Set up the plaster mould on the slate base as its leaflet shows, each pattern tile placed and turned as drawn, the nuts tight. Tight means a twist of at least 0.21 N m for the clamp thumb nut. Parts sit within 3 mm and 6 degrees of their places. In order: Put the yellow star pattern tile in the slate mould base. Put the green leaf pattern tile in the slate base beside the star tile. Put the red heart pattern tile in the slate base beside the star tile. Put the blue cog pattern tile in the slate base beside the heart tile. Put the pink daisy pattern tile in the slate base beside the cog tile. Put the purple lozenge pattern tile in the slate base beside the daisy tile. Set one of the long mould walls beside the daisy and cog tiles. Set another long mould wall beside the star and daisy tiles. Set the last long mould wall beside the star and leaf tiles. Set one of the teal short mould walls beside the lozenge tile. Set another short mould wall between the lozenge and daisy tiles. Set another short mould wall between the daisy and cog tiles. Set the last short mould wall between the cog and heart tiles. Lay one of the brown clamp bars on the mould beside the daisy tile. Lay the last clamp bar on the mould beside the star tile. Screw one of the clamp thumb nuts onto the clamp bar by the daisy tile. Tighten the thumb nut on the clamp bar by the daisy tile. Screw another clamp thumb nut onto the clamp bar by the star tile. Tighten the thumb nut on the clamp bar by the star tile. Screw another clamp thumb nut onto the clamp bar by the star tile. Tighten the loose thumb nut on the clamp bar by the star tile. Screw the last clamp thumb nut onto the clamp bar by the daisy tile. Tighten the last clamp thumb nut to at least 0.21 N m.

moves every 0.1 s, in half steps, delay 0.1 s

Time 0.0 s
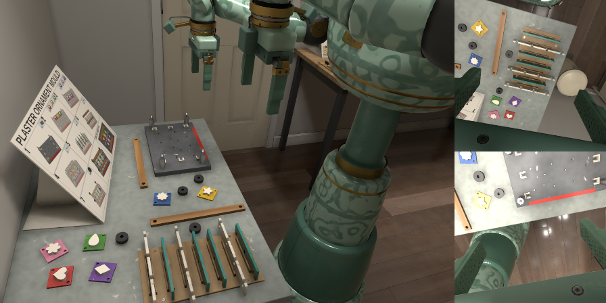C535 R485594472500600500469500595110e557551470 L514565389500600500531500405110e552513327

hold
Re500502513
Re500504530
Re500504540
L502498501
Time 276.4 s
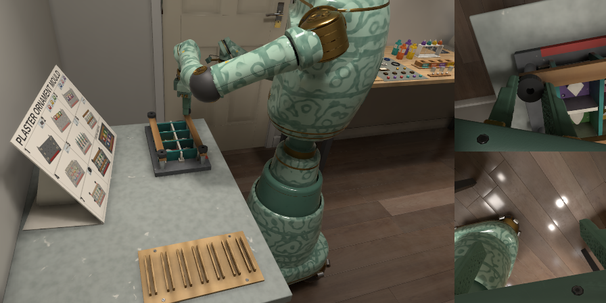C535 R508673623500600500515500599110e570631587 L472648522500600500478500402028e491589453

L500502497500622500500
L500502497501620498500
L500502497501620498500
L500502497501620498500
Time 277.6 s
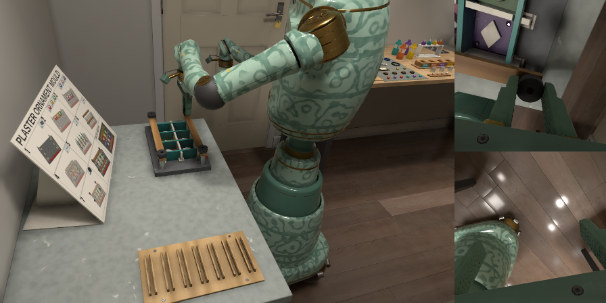C535 R508673623500600500515500599110e570631587 L472648522500600500477500597028e494595453

L498502499501620498500
L498502499500620500500
L498502499502620501500e510514500
L498502499503618500500
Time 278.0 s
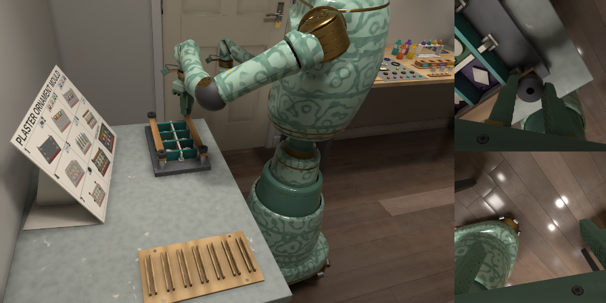C535 R508673623500600500515500599110e570631587 L472648522500600499562501579028e494596454

L498502499501620498500
L498502499500614500500
L498502499501584498500
L498502499501548498511
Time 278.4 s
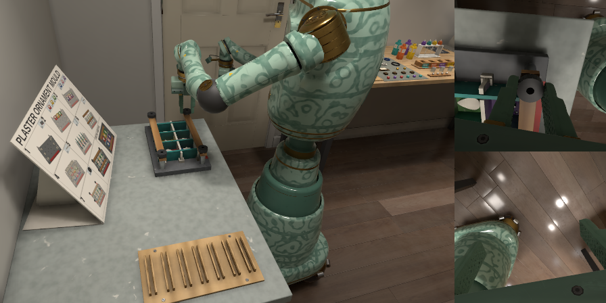C535 R508673623500600500515500599110e570631587 L472648522500600500600500507028e496597454

L498502499500522500500
hold
hold
L503498500500492500500
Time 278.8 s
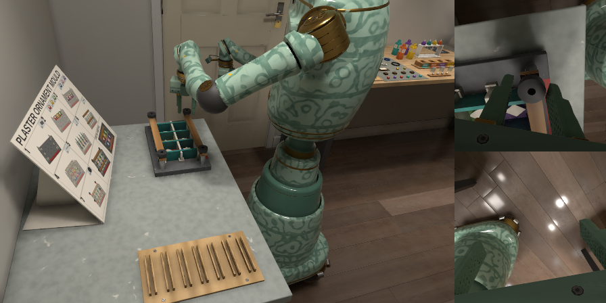C535 R508673623500600500515500599110e570631587 L471649522500600500600500492039e496598454

L501498498500450500500
L500498500500408500500e500500497
L500498500500388500500
L503498500500384500500
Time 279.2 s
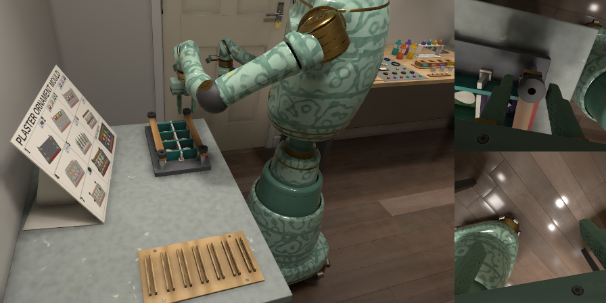C535 R508673623500600500515500599110e570631587 L472649522500600500593500537039e496598454

L501498498500382500500
L500500500500382500500
L500500500500382500500
L500498500497382500500e499496502
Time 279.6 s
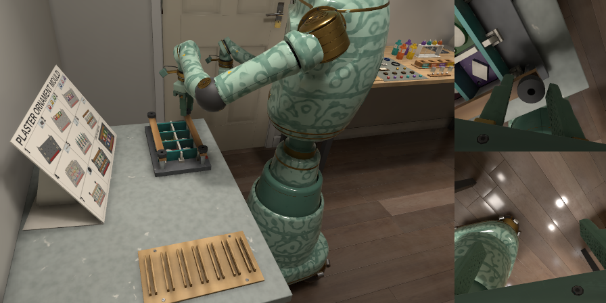C535 R508673623500600500515500599110e570631587 L472649522500600500530500595039e494596453

L502498501498382499500
L502500501500382500500
L501500498499384502500
L501498498500384500500
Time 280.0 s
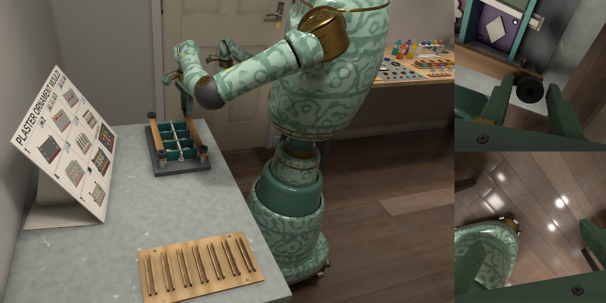C535 R508673623500600500515500599110e570631587 L472649522500600500444500583039e494595453

L500498500500382500500
L500500500498382499500
L501500498498384499500e497496500
L500498500500384500500
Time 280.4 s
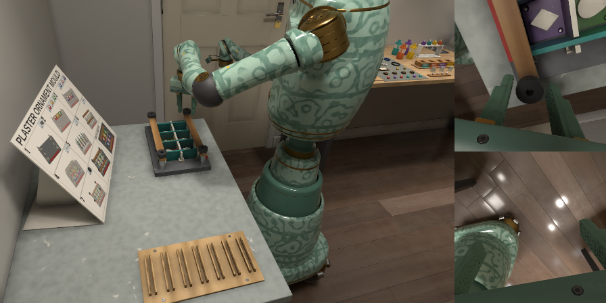C535 R508673623500600500515500599110e570631587 L472649522500600500400500510039e492592453

L500498500500384500500
L500498500500384500500
L501500498500382500500
L503500500500384500500
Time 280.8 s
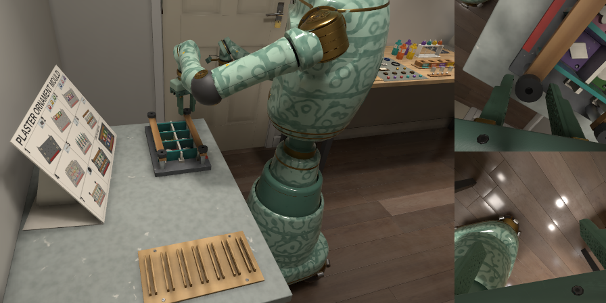C535 R508673623500600500515500599110e570631587 L472649522500600500429500429039e492591453

L500500500498382499500e497496500
L500498500500382500500
L502500501500384500500
L501500498500392500461
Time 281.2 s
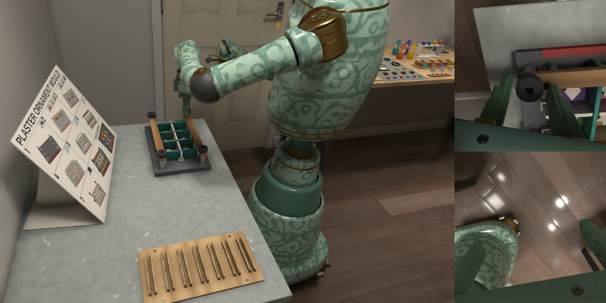C535 R508673623500600500515500599110e570631587 L472649522500600500510500401039e491589452

L501498498500432500500
L500498500500474500500
hold
hold
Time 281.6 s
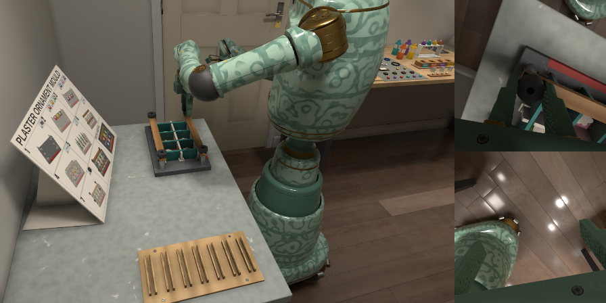C535 R508673623500600500515500599110e570631587 L472649522500600500550500413028e490588452

hold
L500498500500550500500
L500498500500598500500
L500498500500612500500
L501498498500612500500e507514500
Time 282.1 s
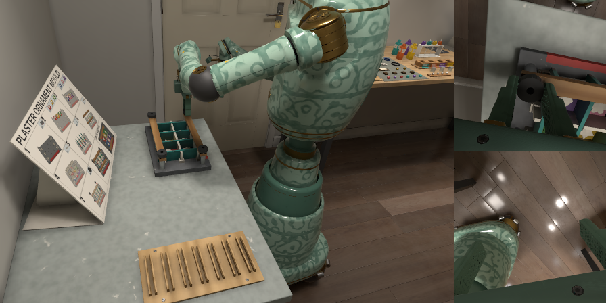C535 R508673623500600500515500599110e570631587 L472649522500600500516500401028e490589452

L501498498500616500500
L500498497500614500500
L500498497501614498500
L500498497501614498500
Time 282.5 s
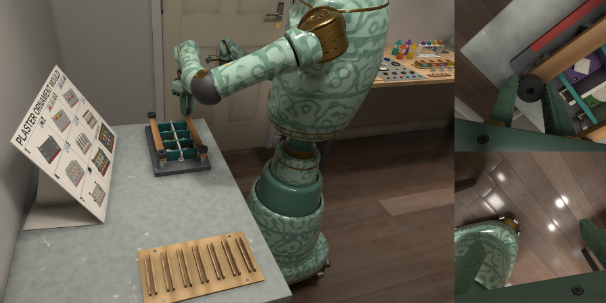C535 R508673623500600500515500599110e570631587 L472649523500600500435500424028e491591453

L500498497501614498500
L500498497501614498500
L500498497500614500500
L498498496500614500500e507512500
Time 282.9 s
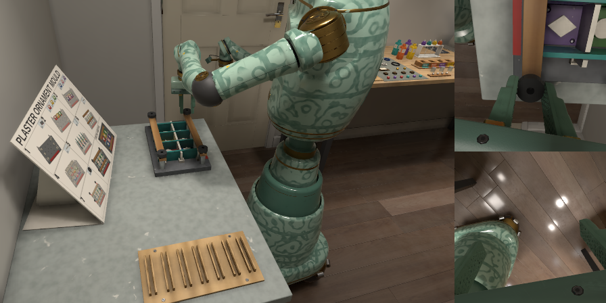C535 R508673623500600500515500599110e570631587 L472649523500600500400500500028e492592453

L498498496500614500500
L497498498500616500500
L497498498500616500500
L497498498500614500500
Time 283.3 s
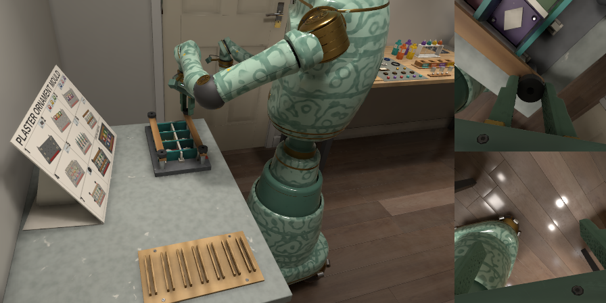C535 R508673623500600500515500599110e570631587 L472649523500600500435500576028e494594453

L497498498500614500500
L497498498502614501500
L497498498502614501500
L496498499502614501500e507510500
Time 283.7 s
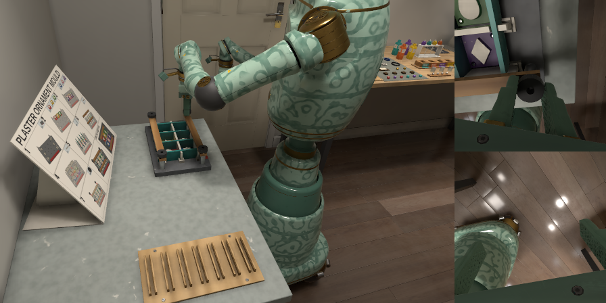C535 R508673623500600500515500599110e570631587 L472649522500600500515500599028e494596453

L496498499503614500500
L496498499503614500500
L497498500500616500500
L497498500500608500500
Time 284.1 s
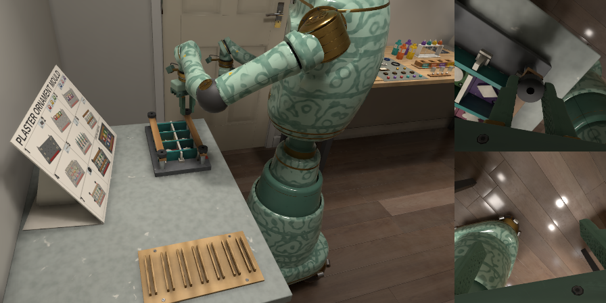C535 R508673623500600500515500599110e570631587 L472649522500600500585500552028e495597454

L497498500503580500500
L497498500501548498511
L497498500500522500500
hold
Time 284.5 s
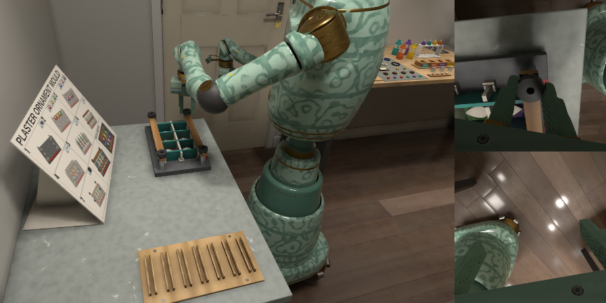C535 R508673623500600500515500599110e570631587 L472649522500600500600500494036e496598454

hold
L503500500500490500500
L503500500500450500500e503504500
L500498500500406500500
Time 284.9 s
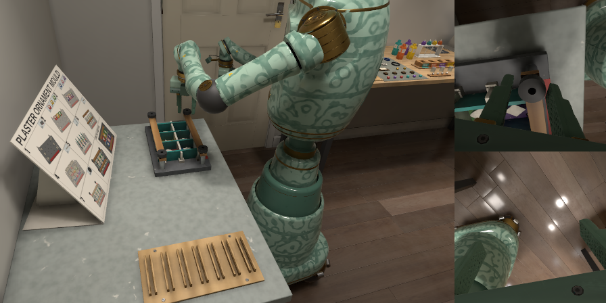C535 R508673623500600500515500599110e570631587 L472649522500600500600500494039e496598454

L500498500500388500500
L501500498500384500500
L501500498500384500500
L500498500500384500500e497498500
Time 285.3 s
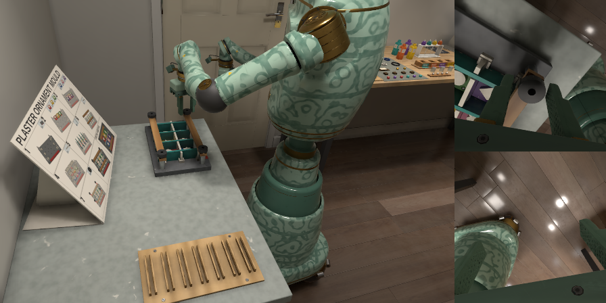C535 R508673623500600500515500599110e570631587 L472649522500600500575500566039e495597454

L502498501500384500500
L502500501500384500500
L500498500498382499500
L501498498498384499500
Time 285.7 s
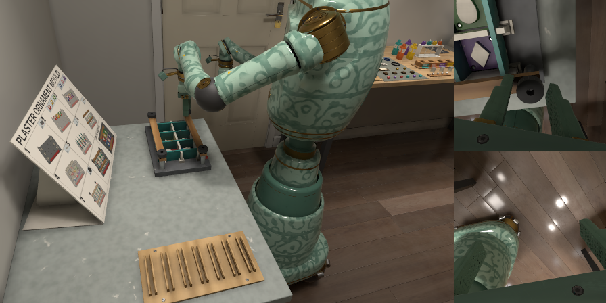C535 R508673623500600500515500599110e570631587 L472649522500600500496500600039e494596453

L503500500500382500500
L500500500499382502500e500496500
L500498500498384499500
L500498500498384499500
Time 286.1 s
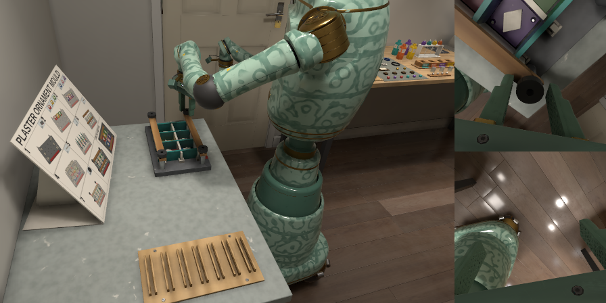C535 R508673623500600500515500599110e570631587 L472649522500600500420500560039e493594453

L500500500500382500500
L501500498500384500500
L501498498500384500500
L500498500500382500500e497496500
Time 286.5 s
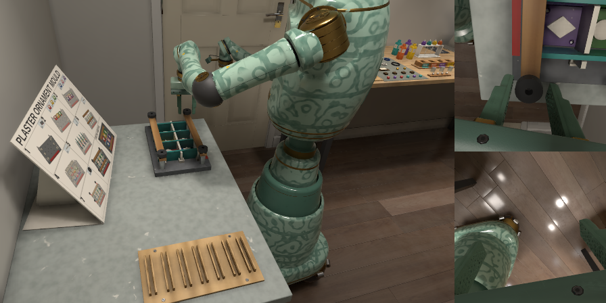C535 R508673623500600500515500599110e570631587 L472649522500600500403500478039e492592453

L502500501498382499500
L502500501498382499500
L500498500500380500500
L501498498500382500500
